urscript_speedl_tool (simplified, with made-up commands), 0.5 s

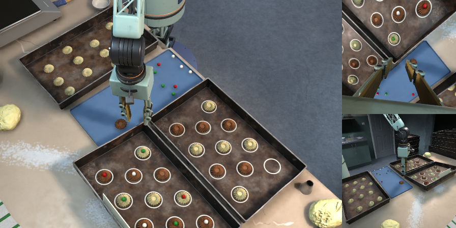R -109 1138 723, 1 100 -1, -98 1 19, 52. Base. Camera 2111, 1 84 54, 100 -1 0

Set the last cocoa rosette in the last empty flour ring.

speedl(in_tool([-0.022, 0.125, 0.061, 0.01, 0.01, -0.14]), a=5)
rq_move(179)
set_base([0.000, 0.000, 0.000])
